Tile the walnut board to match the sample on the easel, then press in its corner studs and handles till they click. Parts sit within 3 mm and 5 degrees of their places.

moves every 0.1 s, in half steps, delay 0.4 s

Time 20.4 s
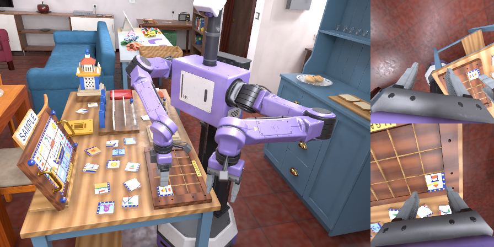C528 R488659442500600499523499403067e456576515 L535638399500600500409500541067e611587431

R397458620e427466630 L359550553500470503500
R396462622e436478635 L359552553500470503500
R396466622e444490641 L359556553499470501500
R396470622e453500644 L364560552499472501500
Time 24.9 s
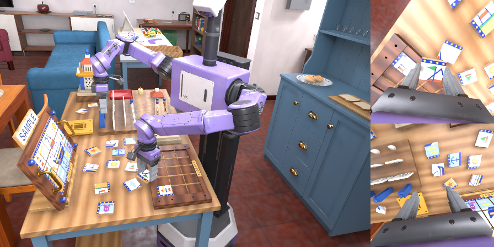C528 R414633525501600500523500403067e422575609 L476664449500600500430500571055e552583425

L512520520
L503514506
hold
hold
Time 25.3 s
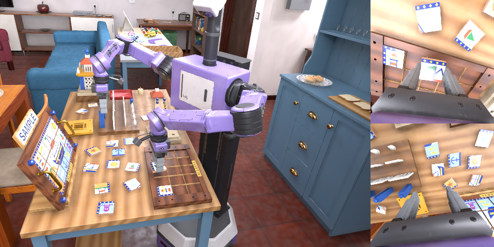C528 R414633525501600500523500403067e422575609 L484665464500600500470500595055e553585424

hold
L501512499
L503524497500500503500
L503534497
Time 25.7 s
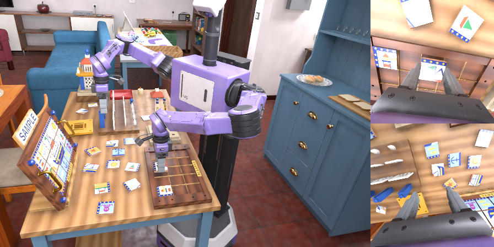C528 R414633525500600500523500403067e422575609 L485668467501600500477500597055e552586424

L501532499
L500522500
hold
hold
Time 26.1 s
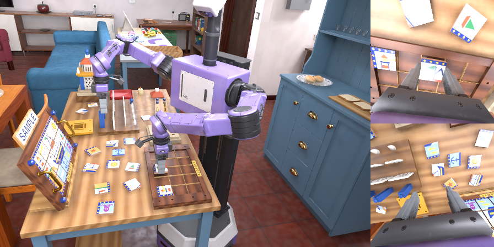C528 R414633525500600500523500403067e422575609 L485669467500600500477500597055e552587424

hold
L500502500500498500512
hold
hold
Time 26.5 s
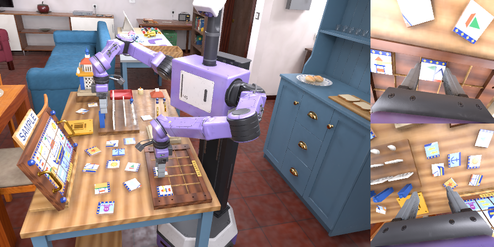C528 R414633525500600500523500403067e422575609 L485674467499600500477500597055e552589424

hold
hold
hold
L500484500
L496470499500498500500
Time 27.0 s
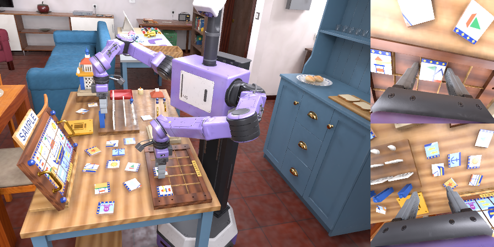C528 R414633525501600500523500403067e422575609 L485674467500600500476500597067e552589424

L472464486500480500500e489484506
L443470473500458500500e472486512
L410480455500430500500e449490521
L389488445500412500500e431490531
L377494440500398500500e421496538
L376498438500392500500e416500547
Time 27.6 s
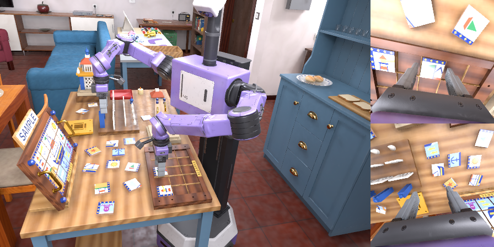C528 R414633525500600500523500403067e422575609 L484670466499600500474500596067e552587424

L375500437500388500500e413508555
L376504438499388501500e410520564
L383508442499392501500
L395512448499400501500
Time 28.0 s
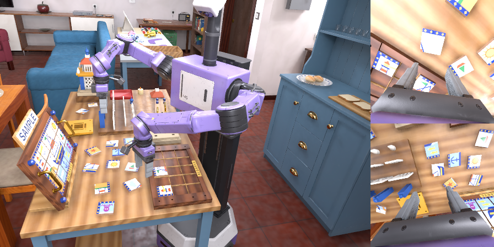C528 R414633525500600500523500403067e422575609 L467668457500600500432500573067e541586429

L415516459499416501500
L436518468497434503500
L463514481497460503500
hold
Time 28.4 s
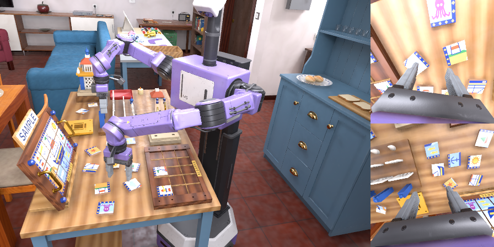C528 R414633525500600500523500403067e422575609 L445668446501600501401501514067e525589439

L496504496499494501500
hold
hold
L499510501
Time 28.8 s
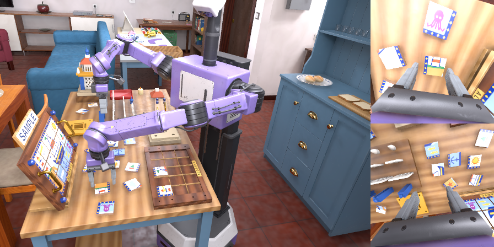C528 R414633525500600500523500403067e422575609 L433671440500600500404500471067e514596452

L499520501
L500530503
L500530500
L500522500
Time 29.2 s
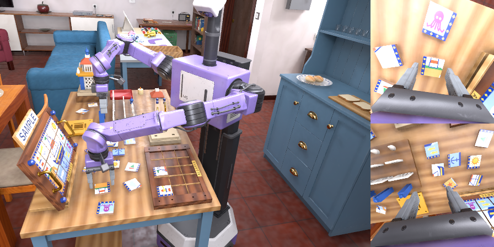C528 R414633525500600500523500403067e422575609 L432671440500600500405500468067e513597453

hold
hold
hold
L501500501500500500460
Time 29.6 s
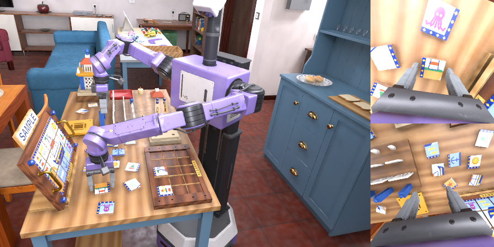C528 R414633525501600500523500403067e422575609 L432675440500600500405500469067e512599454

L501500501500500500460
L500500500500500500460
L500500500500500500490
L500498500500500500490
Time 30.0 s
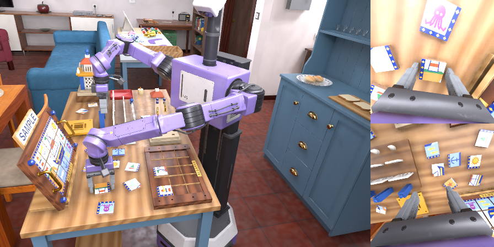C528 R414633525500600500523500403067e422575609 L432677440500600500405500469067e512600455

L500484500500500500490
L504468499500504500500
L524454498500518500500
L552448498500536500500e557442424
L590454499500556500500
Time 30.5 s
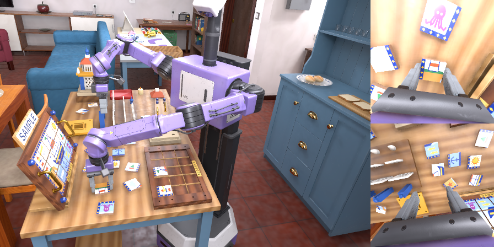C528 R414633525501600500523500403067e422575609 L432677440500600500405500469055e512600455

L617462500501572499500
L636472501501584499500
L640480502501592499500e627472417
L640486502501594499500e629486430
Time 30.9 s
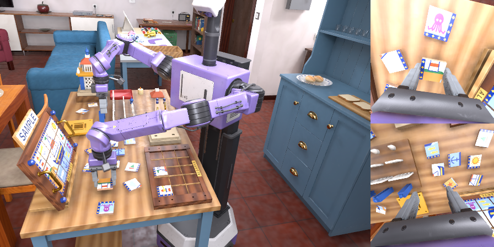C528 R414633525501600500523500403067e422575609 L437669440500600499402499481055e516593448

L639490501501594499500e632500441
L640494499500594497500e631504454
L641496501500594497500e635512464
L641500501500590497500
